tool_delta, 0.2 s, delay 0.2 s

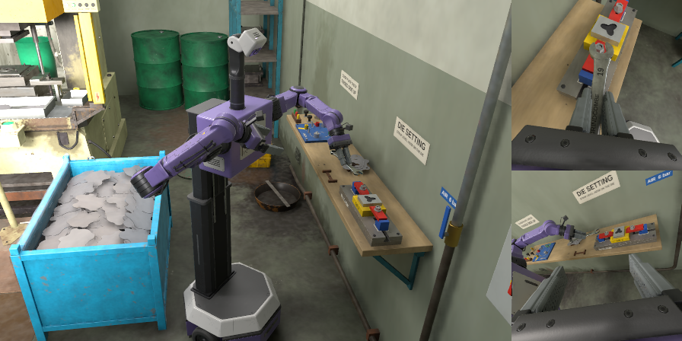R 63 604 1348, 74 44 51, 41 31 -86, 94. L 414 868 1722, 25 72 -64, -93 0 -37, 19. Base. Camera 1018, 1 47 88, 100 -1 0

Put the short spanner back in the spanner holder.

R500500499500500500500 L399486452484502517481 B500500500
